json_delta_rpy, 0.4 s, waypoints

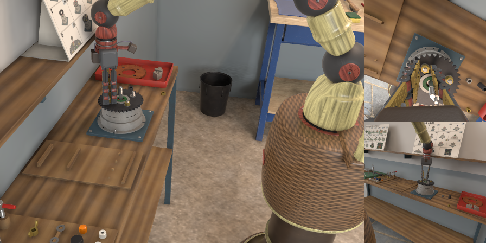R 723 16 123, 0 0 -100, 43 -90 0, 24. Base. Camera 373 1166 800, 7 -84 -54, -99 -12 6

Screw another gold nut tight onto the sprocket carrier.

{"arm": {"position": {"x": 0.9, "y": 0.0, "z": -0.1}, "rotation": {"roll": -0.1, "pitch": -0.2, "yaw": 53.6}}}
